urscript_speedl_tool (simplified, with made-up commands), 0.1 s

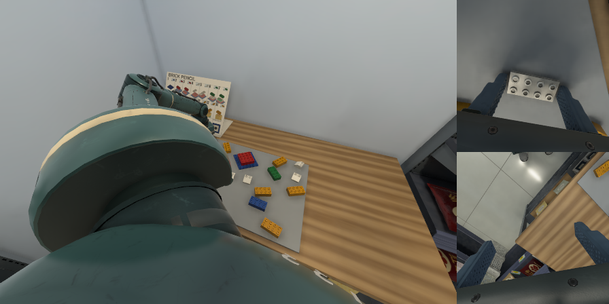R 326 187 -14, 0 100 0, -50 0 87, 110. L -127 554 637, 0 100 1, 88 0 47, 70. Base. Head 60 43. Camera 574, 0 69 73, 100 0 0

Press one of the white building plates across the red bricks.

right: speedl(in_tool([0.000, 0.000, 0.000, 0.00, 0.00, 0.00]), a=5)
right: rq_move(0)
left: speedl(in_tool([0.000, 0.000, 0.000, 0.00, 0.00, 0.00]), a=5)
left: rq_move(185)
set_base([0.000, 0.000, 0.00])
set_head([0.00, 0.00])
